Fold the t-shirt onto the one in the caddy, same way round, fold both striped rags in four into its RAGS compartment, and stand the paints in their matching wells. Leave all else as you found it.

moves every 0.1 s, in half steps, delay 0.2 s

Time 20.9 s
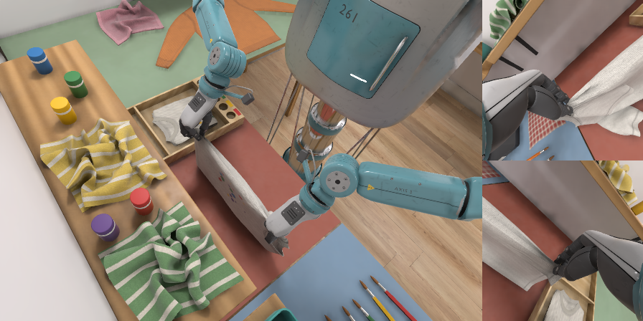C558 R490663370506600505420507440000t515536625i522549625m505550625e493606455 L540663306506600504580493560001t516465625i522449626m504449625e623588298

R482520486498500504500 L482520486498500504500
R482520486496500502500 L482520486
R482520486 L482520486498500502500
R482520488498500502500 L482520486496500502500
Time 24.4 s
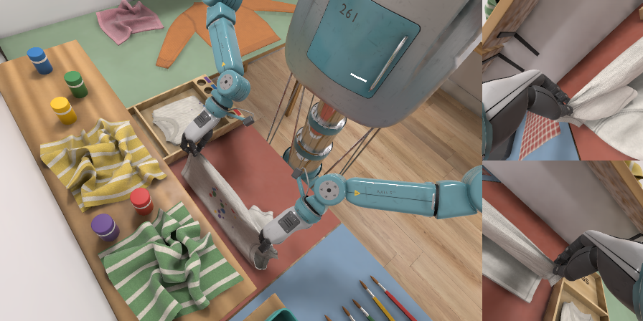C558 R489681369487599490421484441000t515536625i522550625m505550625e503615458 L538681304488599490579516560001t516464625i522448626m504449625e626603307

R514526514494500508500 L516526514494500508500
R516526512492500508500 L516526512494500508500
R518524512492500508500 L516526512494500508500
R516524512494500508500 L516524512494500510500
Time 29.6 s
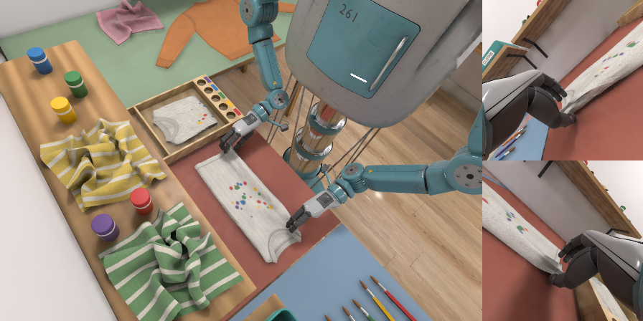C558 R517707390460587470431450448041t515519624i521575625m504574625e531628466 L566707326460587470569550552041t515481624i521425626m504425625e643622330

R502498504 L502498502
R504498502 L502498502
L504498502
R502500500
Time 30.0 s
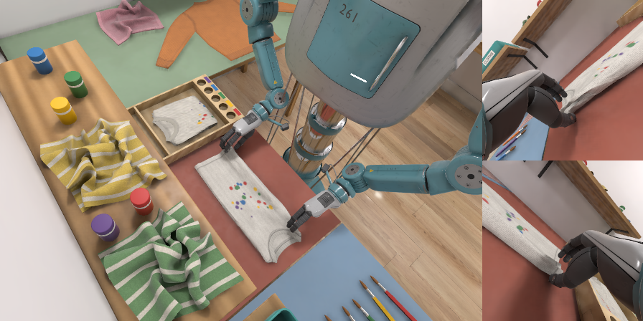C558 R517706391460587470431450448040t515519624i521574625m504574625e531627466 L567706326460587470569550552041t515481624i521425626m504426625e644622330

hold
hold
R504496502502500498500e492498500 L502498502500498498500
R508492506504500496500 L506494506502498496500
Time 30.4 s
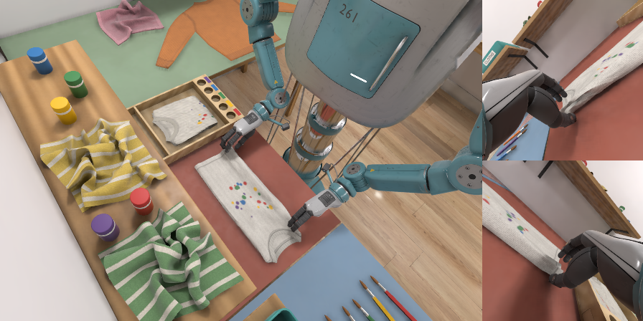C558 R518706391460587470431450448040t515519624i521574625m504574625e531627467 L567706326460587470569550552041t515481624i521425626m504426625e644622330

R510488508504500496500 L510488508504500494500
R514484510506500494500 L512484510506500492500
R512482510508500492500 L512480510506500492500
R508478508508500492500 L508478508508500492500
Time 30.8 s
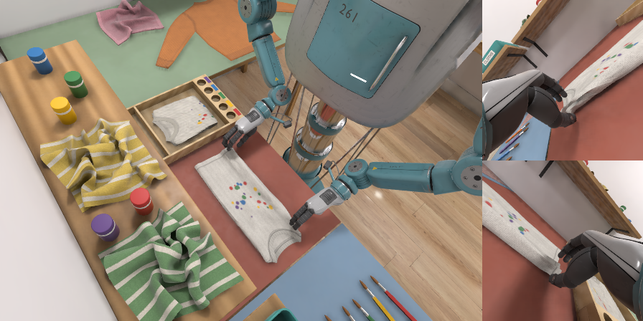C558 R520704392463588472430453446040t515519624i521574625m504574625e529627468 L569704328463588471570547554041t515481624i521425626m504426625e646621329

R504476504508500488500 L504476504510500488500
R500474500510500486500 L500474500512500484500
R498472498514500484500 L496472498512500484500
R496472496514500482500 L496472496512500484500
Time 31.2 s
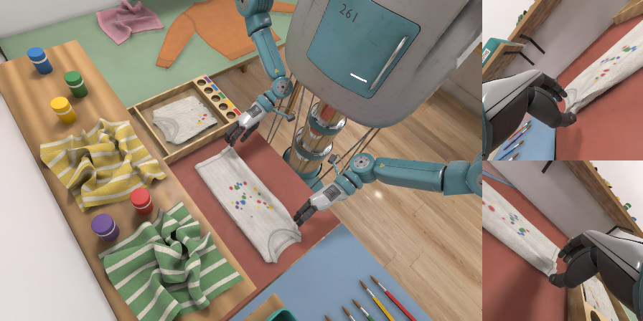C558 R522700394470593478426463444040t515519624i521574625m504574625e527625473 L571700329471593477574537557041t515481624i521425626m504426625e650618325

R496472496514500482500 L496472496514500482500e497476466
R496470496512500484500 L496470498514500482500e493474466
R496470496512500484500 L496472496512500484500
R496474498512500486500 L496474498512500486500
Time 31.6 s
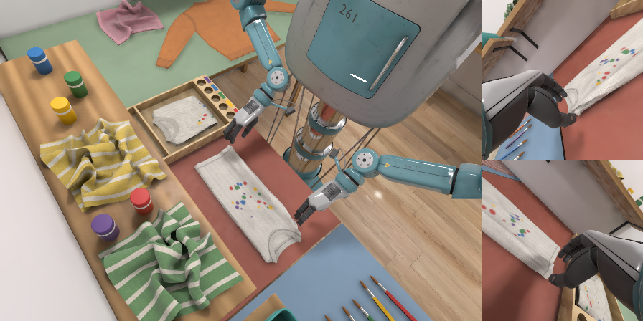C558 R522694394483598487422478441040t515519624i521574625m504574625e522622475 L570694329483598486577522559041t515481624i521426626m504426625e651613319

R498480498508500490500 L498480498510500490500
R498486498506500492500 L498486498506500492500
R500492500 L498492500
hold
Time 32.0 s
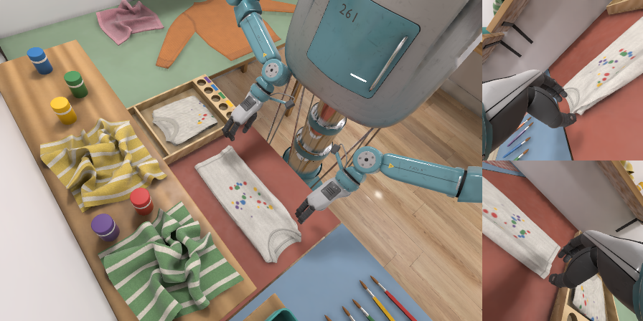C558 R521689394492599494421490440040t515519624i521574625m504574625e518620476 L570689329492599494579510561041t515481624i521426626m504426625e650609314

hold
hold
B500498503
B499493513
L500500500 B497486527
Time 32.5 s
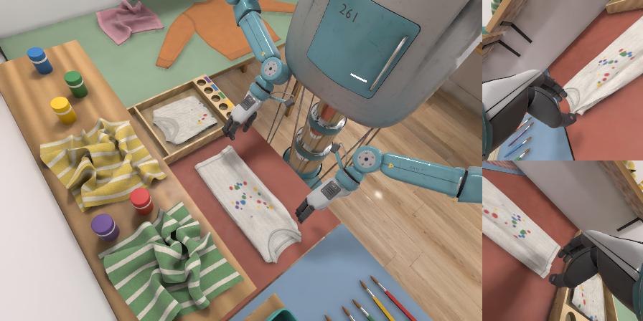C558 R521688394493600495421492440040t515519624i521574625m504574625e517619476 L570688329494600494579509561041t515481624i521426626m504426625e649609313

B496479540
B496473551
R498500500 B495468561
B495464567
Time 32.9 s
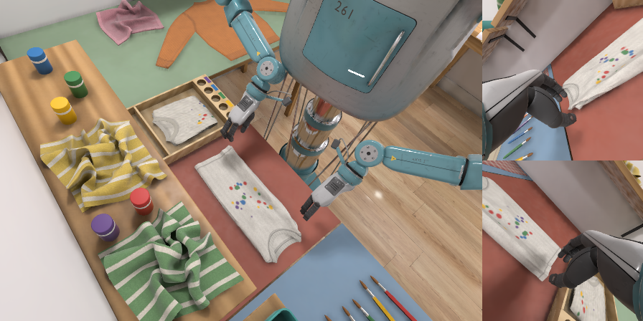C558 R520688392493600494427491432040t515519624i521574625m504574625e509619474 L574688332494600493573509568041t515481624i521426626m504426625e653609322

B495463570
B495463570
B495464568
B496467563
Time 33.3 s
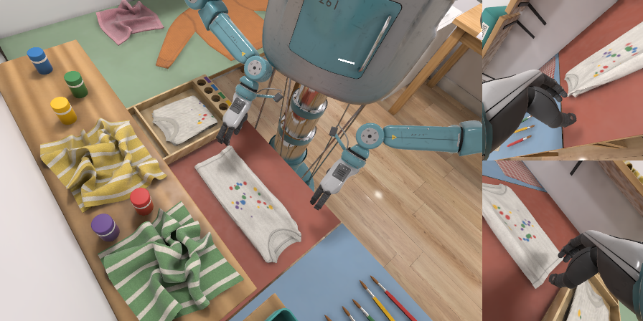C558 R515688389495600493443491418040t515519624i521574625m504574625e489619467 L581688342496600492557509582041t515481624i521426626m504426625e661609347

B496471555
B496477545
B497483533
B498490519
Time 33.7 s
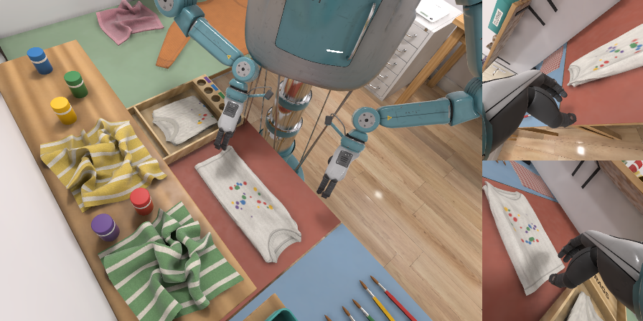C558 R512688385496600492459491409040t515519624i521574625m504574625e471619456 L586688351497600492541509591041t515481624i521426626m504426625e663609373

hold
hold
hold
hold
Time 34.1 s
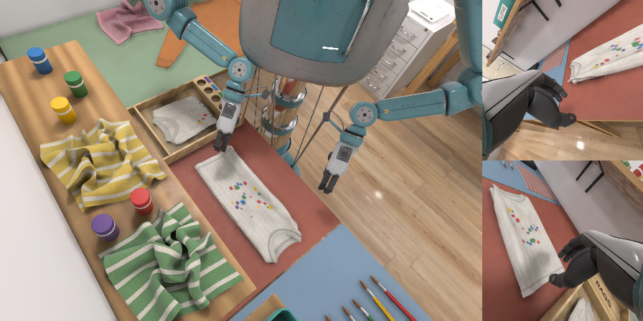C558 R511688384497600492464491407040t515519624i521574625m504574625e465619451 L587688354498600491536509593041t515481624i521426626m504426625e662609382

hold
R500498490500496500500t500496500i500504500m500504500 L492498500500498500500t500503500i500497500m500497500
R500496478500490498500t500491500i500510500m500510500 L484496502502494502500t500508500i500491500m500491500
R497492464502486496500t500489500i500511500m500511500 L474494503502492504500t500511500i500489500m500488500
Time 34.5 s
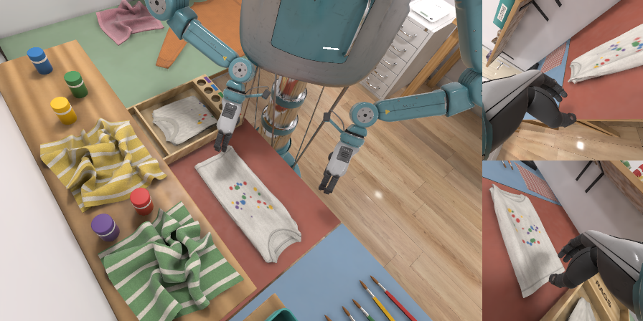C558 R511688384497600492464492407040t515519624i521574625m504574625e465619451 L587688354498600491536509593041t515481624i521425626m504426625e663609381

R497492456504482496500i500508500 L468490503502490504500m500491500
R497490450504478496500 L462490505504486504500
R497490446502476496500 L460490505504484504500
R499490446502474494500 L460490503504486504500
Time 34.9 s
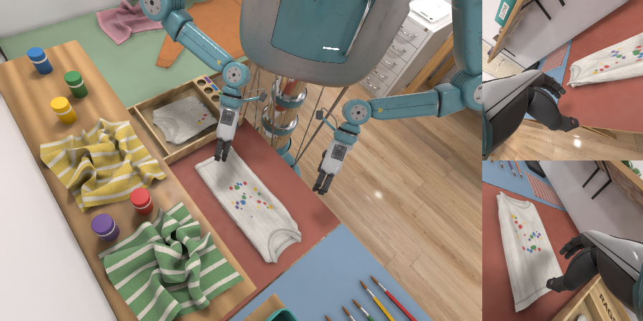C558 R511687376500600494475494404062t515509624i521585625m504585625e463618447 L581687354496600493530508595062t515491624i521415626m504414625e659611381

R499490448504474494500 L460490503504486504500
R499490450504476494500e481476452 L460490505504484504500e462516497
R499490452502476494500 L462490505502484504500
R501492454502474494500 L462492503502486504500
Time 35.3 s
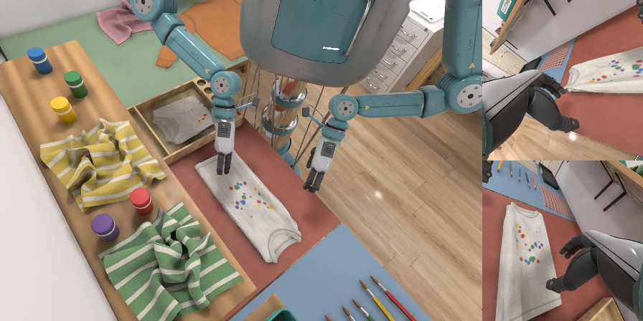C558 R511685364505600496493497400063t515508624i521586625m504586625e459614438 L572685355493600496518505598063t515492624i521414626m504414625e651616382

R503492458502474496500 L464494503504486506500
R503492462504476496500 L466494501504486506500
R505494464504476494500 L468494501504486504500
R507496466502474494500 L468496501504484504500
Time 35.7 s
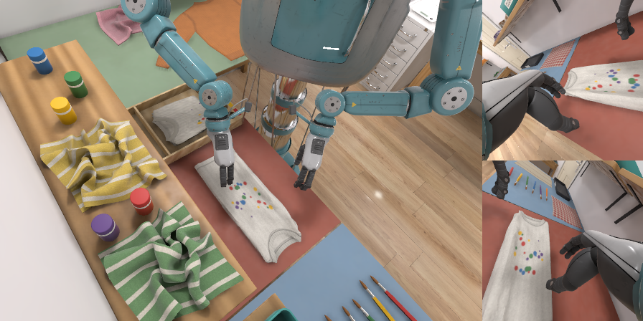C558 R512683355508600499512498401063t515508624i521586625m504586625e456610429 L564683356490599497507503600063t515492624i521414626m504414625e643619382

R507498470502474494500 L468496501502484504500
R508498476504476496500 L470498501502486504500
R510498480502476496500 L472498499502486504500e466506501
R514498480502474496500 L474500499502484504500
